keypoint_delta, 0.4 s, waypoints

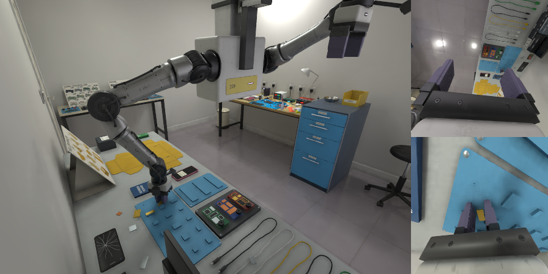R -218 632 723, 0 100 0, 96 0 -28, 21. L 379 14 583, 0 100 0, -80 0 -59, 94. Base. Camera 1449, -1 40 91, 100 2 0

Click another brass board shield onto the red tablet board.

R500500500515500496486500505 L500501500
